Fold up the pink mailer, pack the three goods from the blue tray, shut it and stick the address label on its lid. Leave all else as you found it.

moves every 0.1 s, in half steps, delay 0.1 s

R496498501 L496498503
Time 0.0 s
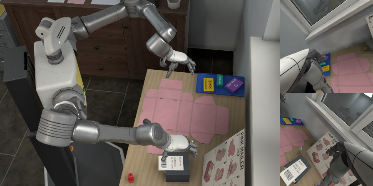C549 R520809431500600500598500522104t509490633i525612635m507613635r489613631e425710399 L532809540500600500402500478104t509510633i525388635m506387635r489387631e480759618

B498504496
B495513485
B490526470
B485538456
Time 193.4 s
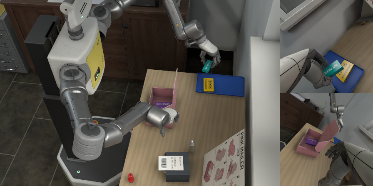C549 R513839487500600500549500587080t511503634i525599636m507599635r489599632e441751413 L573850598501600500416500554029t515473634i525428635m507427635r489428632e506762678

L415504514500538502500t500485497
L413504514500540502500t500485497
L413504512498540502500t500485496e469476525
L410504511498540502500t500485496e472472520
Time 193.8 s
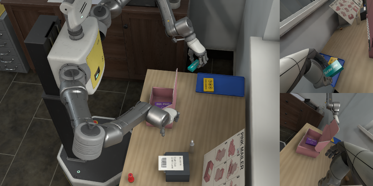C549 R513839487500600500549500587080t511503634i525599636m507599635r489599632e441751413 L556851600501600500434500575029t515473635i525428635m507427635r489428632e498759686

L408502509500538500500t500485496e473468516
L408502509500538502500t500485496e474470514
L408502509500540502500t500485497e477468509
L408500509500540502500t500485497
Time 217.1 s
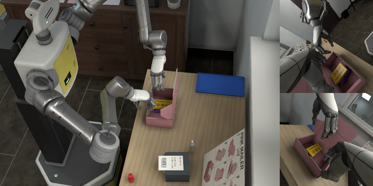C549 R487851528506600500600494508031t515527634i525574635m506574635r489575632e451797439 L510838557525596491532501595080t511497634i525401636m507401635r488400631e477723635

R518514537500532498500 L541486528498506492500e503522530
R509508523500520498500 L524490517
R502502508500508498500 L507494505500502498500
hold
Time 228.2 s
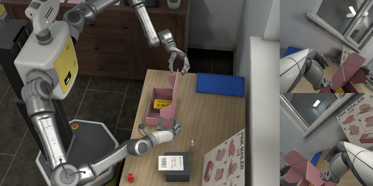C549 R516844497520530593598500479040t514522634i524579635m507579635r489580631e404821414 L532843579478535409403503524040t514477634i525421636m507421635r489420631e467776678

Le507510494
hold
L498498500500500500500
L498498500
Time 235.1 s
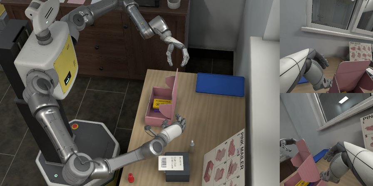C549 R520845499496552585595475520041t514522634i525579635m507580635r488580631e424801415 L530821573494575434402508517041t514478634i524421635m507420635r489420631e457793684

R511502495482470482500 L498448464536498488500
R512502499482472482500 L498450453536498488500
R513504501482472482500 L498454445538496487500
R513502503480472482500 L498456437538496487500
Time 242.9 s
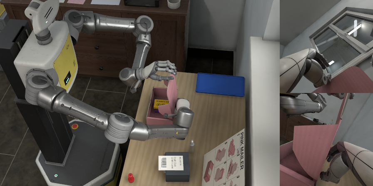C549 R529868528486595527522476595041t514522634i525579635m507580635r488580631e461796456 L520811539595526482474597505025t517462631i525421636m506421635r489421631e485810634

L474546502t494532503e470566505
L478548501499500496500t494535502e472558502
L480542502499498494500t496524499e472552502
L479536505499500494500t498512499e470548505
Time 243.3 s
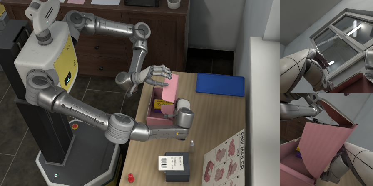C549 R529868528486595527522476595041t514522634i525579635m507580635r488580631e461796456 L516818540595525481476597504052t512490635i525421636m506421635r489421631e481819634

L484524503t499506499e479534505
L495510503t500501500
L500502502502500498500t500499500
Lt501497500
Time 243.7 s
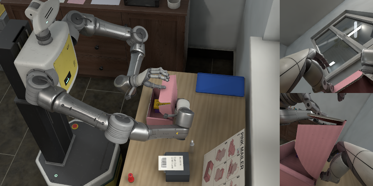C549 R529868528486595527522476595041t514522634i525579635m507580635r488580631e461796456 L514822540596523481478597504052t512490634i525421636m506421635r489421631e477826635

Lt501495500
Lt501495500
Lt501496500
Lt500497500
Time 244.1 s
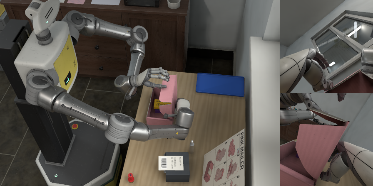C549 R529868528486595527522476595041t514522634i525579635m507580635r488580631e461796456 L514822540596522482478597504045t513483634i525421636m506421635r489421631e477826635

Lt500497500
hold
Ri499500500 Lt500499500
hold
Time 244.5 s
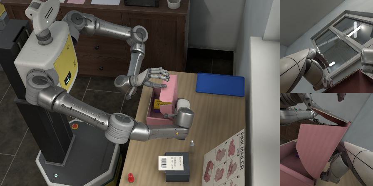C549 R529868528486595527522476595041t514522634i525579635m507580635r488580631e461796456 L514822540596523482478597505040t514478634i525421636m506421635r489421631e477826635

L500500498500500502500
L500506500502500516500
Ri501500500 L500510500505500530500
L500510502506500536500t500501501
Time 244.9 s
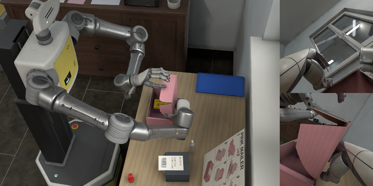C549 R529868528486595527522476595041t514522634i524579635m507580635r488580631e461796456 L514823540594530482470595506039t514477634i525421636m506421635r489421631e477826636

L502508502508500537500e503494503
L506508499508500537500t499504501e506488501
L508506498508500537500t499506501e508486498
L508506498506500538500e507488496
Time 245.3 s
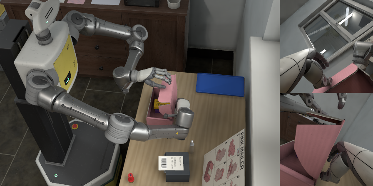C549 R529868528486595527522476595041t514522634i525579635m507580635r488580631e461796456 L514826540582555484446584511036t515473634i525421636m506421635r489421631e477825637

L508506498507500539500t499508501e509488496
L510508498509500539500t499508500e511486493
L508508498508500537500t499508500e510486492
L506510501506498538500t499507500e510486492
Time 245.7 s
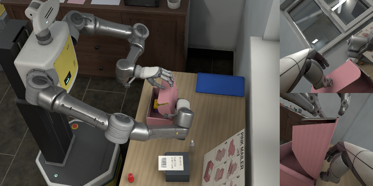C549 R529868528486595527522476595041t514522634i525579635m507580635r488580631e461796456 L516829540561579488423562515041t514478634i525421636m506421635r489421631e480822635

L506512501506498538500
L506512499508500537500
L506512499508502537500t500502500
L506512499508500537500t500499500
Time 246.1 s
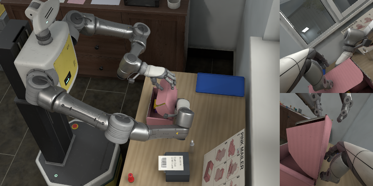C549 R529868528486595527522476595041t514522634i525579635m507580635r488580631e461796456 L516832540536593493409537518045t513483634i525421636m506421635r489421631e482819633

L502514500506500536500
L492520502504500528500t500497500e505492493
L480528504504500520500t501496500e498504500
L471534507t501495500e491518504
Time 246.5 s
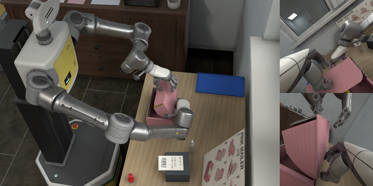C549 R529868528486595527522476595041t514522634i525579635m507580635r488580631e461796456 L514836540516599497403516519045t513482634i525421636m506421635r489421631e482818631

L467536507499500496500t501495500e483526508
L467538507497500484500t501494500
Ri499500501 L467538507496500474500t501494500
L465540508495500466500t501494500
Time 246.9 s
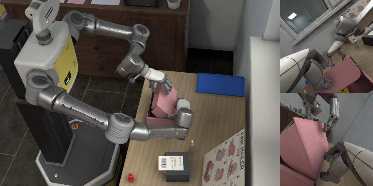C549 R529868528486595527522476595041t514522634i524579635m507580635r488580631e461796456 L508843542523597496405524518043t514480634i525421636m506421635r489421631e479824634

L466540505491500461500t501494500
Ri501500500 L470540505491500459500t501494500
L474538504493500461500e471534515
L476536503493500461500e474528512
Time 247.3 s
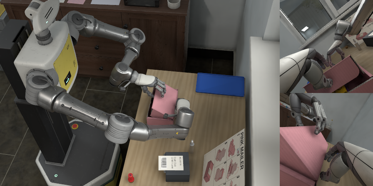C549 R529868528486595527522476595041t514522634i524579636m507580635r488580631e461796456 L503849543545589491413546516040t514478634i525421636m506421635r489421631e473831636

L478534503493500459500t501495499e474528512
L478534503491500459500e473530508
L478534503492502463500e477526505
Ri502501499 L484522502494502475500t500498500
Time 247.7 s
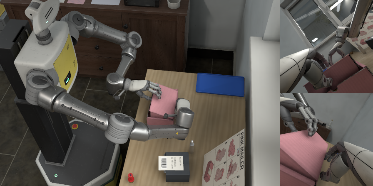C549 R529868528486595527522476595041t514522634i524579636m507580635r488580631e461796456 L499856544570571487431571513037t514474634i525421636m506421635r489421631e467839638

Lt500499500
Lt500501500
Lt500501500
Lt500502500
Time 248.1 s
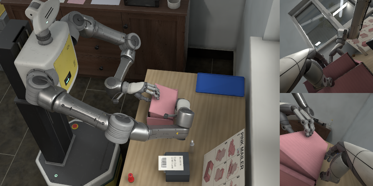C549 R529868528486595527522476595041t514522634i525579635m507580635r488580631e461796456 L498857544572567486434574512038t514475634i525421636m506421635r489421631e466840638

hold
Ri501500501 Lt500501501
Lt500501501
hold
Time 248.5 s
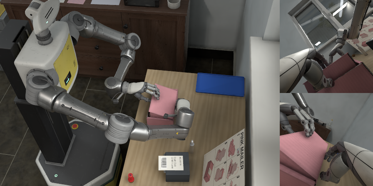C549 R529868528486595527522476595041t514522634i525579635m507580635r488580631e461796456 L498857544572568486434574512040t514478634i525421636m506421635r489421631e466840638

hold
Rt500501500i500498500m500499501r500498500 L502494500503502512500
Rt501504501i500494500m500496501r500495500 L502490500506502525500
Rt501504500 L502486500507502531500
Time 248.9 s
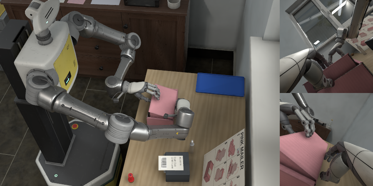C549 R529868528486595527522476595040t514523634i525579636m507579635r488579631e461796456 L498857544568572487429569514041t514479635i525421636m506421635r489421631e466839639

Rt501505500i500494500m500494500r500495500 L500486500507500533500e516482497
Rt500504499i500496499m500498499 L500488500505500534500e517482494
Rt501512498i499492498m500496499 L498494498505500534500t500498499e515486495
Rt502520494i499488496m500494498 L492506500507500531500t500499499
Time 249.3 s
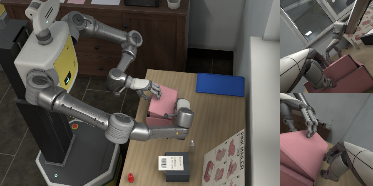C549 R529868528486595527522476595026t515530634i525571635m507574635r488573631e461796456 L498856544546588491413547517040t514478634i525421636m506420635r489421631e469836638

R499490496t502519494i499489497 L488518501506500527500
R506462474500500498500t498492502i501505502m500501501 L488530503504500518500t500501500
R512432452501504496500 L490534502
R499430441504516491500 L492530502
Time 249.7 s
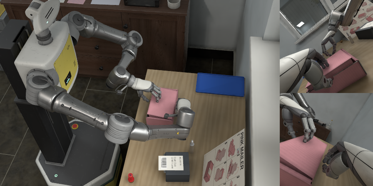C549 R530863525487595527522476595013t517539632i524567634m507570635r488573631e461794455 L496860544533594493408534518041t514477634i525421636m507419636r489421631e469836638

R483446444508526488500i500503500 L494520499m500503499e495502505
R470464449509532486500 L496510499
R468474460509534484500 L498500498500502500500
R465482465508534482500 L500474502500504502500m500503500
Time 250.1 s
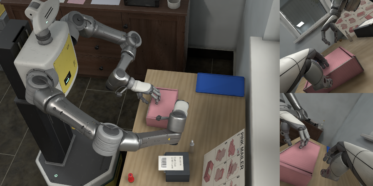C549 R527852513504594533539468586027t515529634i525572635m507572635r488573631e448786432 L495864544534594493408535518041t514478634i524421636m506420635r489421631e467837639

R466482469508534482500 L505448505502508502500m500504500
R466484469509534484500 L513442511505518503500m500501500
R466484469509534484500 L518456518510530506500m500499500e528432553
R466486469508534482500 L524468523510536508500m500498500e523422567
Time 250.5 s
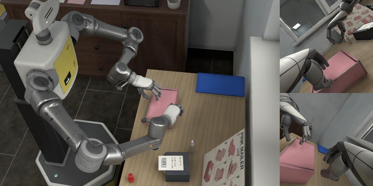C549 R521849506524591535554458572027t515529634i525572635m507572635r488573631e432790418 L498854546530595493410531531040t514478634i525421636m506422635r489421631e472829644

R464488467508534482500 L524478525510536508500e515422568
R464490465509534484500 L524482525510536508500
R463490461509534484500 L524484523510538508500
R459494454508534482500 L524486523510538508500
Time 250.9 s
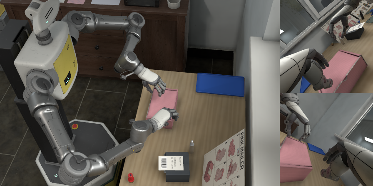C549 R515846500541585532564448557027t515529634i525572635m507572635r488573631e419797412 L502851550524597494419524553040t514478634i525421636m506421635r489421631e474817654

R455500445508534482500 L524486523510538508500
R448506434508534482500e393576491 L525486521510536508500
R447510426508536482500e385576497 L525486521510536508500
R444512422508536482500e379578509 L523486521510538508500
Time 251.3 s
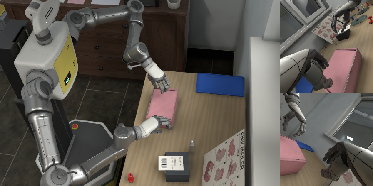C549 R505846485561576523568436535027t515529634i525572635m507572635r488573631e393814407 L507849555516599496437513577041t514478634i525421636m506421635r489421631e474798665

R443512420508536482500 L524486523510538508500
R443512418506534482500 L524486523510536508500
R445514420506534482500 L525486521510536508500
R447518420508536482500e391574551 L525486521512536508500
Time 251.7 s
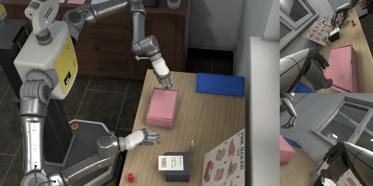C549 R494847468574567510565426515027t515529634i525572635m507572635r488573631e367828412 L512846560510600500460504592041t514478634i525421636m506421635r489421631e476782667

R452524423509534484500e403574563 L524486523512536508500
R478546437505528487500e435582574 L524486523512536508500
R503566456504520491500e472582578 L523486521510536508500
R512556479 L523488520510538508500
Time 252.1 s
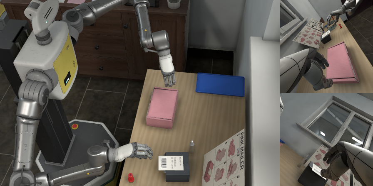C549 R489855454581559497559419499027t515529634i525572635m507572635r488573631e353844426 L518844565506600506485495599041t514478634i525421636m506421635r489421631e478768664

L521488520512538508500
L521486520512538508500
L517488521512534508500
L511490512507522505500
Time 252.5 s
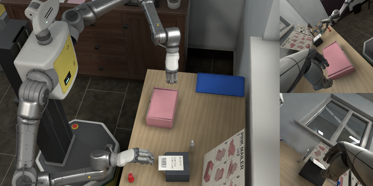C549 R490858453581559497559419497027t515529634i525572635m507572635r488573631e352846428 L522841569503599512512488599041t514478634i525421636m506421635r489421631e481766658

hold
R498498500
hold
R502500500
R520512500
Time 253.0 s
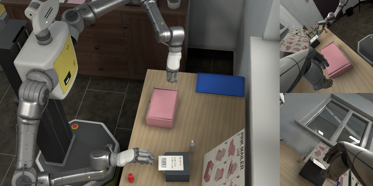C549 R490858453581559497559419497027t515529634i525572635m507572635r488573631e352846428 L523841569503599513516486598041t514478634i525421636m506421635r489421631e482766657

R541524501
R547524500 L498500502
R541514499
R533504499
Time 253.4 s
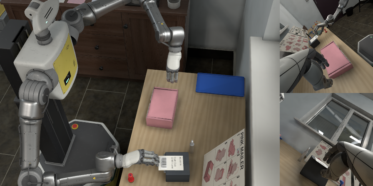C549 R498862452581559497559419497027t515529634i525572635m507572635r488573631e361850431 L523841569503599514516486598041t514478634i525421636m506421635r489421631e482766658

R529502500
R516500500
hold
L498498500
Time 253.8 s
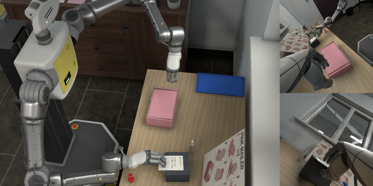C549 R503863452581559497559419498027t515529634i525572635m507572635r488573631e365851431 L523841569503599514516486598041t514478634i525421636m506421635r489421631e482766658

hold
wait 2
Rt501504500i500497500m500496500r500497500
Rt501505500i500496500m500495500r500495500
Rt501505500i500496500m500494500r500495500
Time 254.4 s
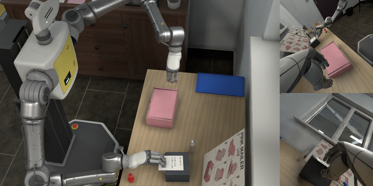C549 R503863452581559497559419497023t515531634i525571635m507570636r488571631e364851431 L523841569503599514515486598041t514478634i525421636m506421635r489421631e482766658

Rt501504500i500495500m500494500r500495500
Rt501504500i500495500m500494500r500495500
Ri500495500m500494500r500495500
Rt501504500i500495500m500494500r500495500
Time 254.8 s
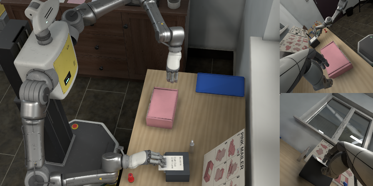C549 R503863452581559497559419497011t516537634i525565635m507563636r488565631e364851431 L523841569503599514516486598041t514478634i525421636m506421635r489421631e482766658

Rt501504500i500495500m500499499r500495500
Ri500495500r500495500
R500500502t501504500i500495500r500495500
Rt500505499i499496499m500497499r500496500
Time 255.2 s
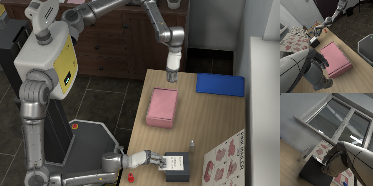C549 R503863452581559497559419497005t517540634i525560636m507562635r488558632e364851431 L523841569503599514516486598041t514478634i525421636m506421635r489421631e482766658

Rt500507498i499496498r500498499
Rt501510497i499494498m499495500r500498499
Rt501510497i499494498m499496499
R500498500t501511497i499493498m500495499
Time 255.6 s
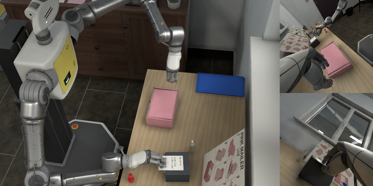C549 R503863452581558497558419497003t517541634i525559636m506561636r488557631e365851431 L523841569503599514516486598041t514478634i525421636m506421635r489421631e482766658

R498492500t501511496i499492497m500495498
R498486500t501512496r500498499
R498484500t500511496i498490496m499494497r500497499
R494476501t500512496
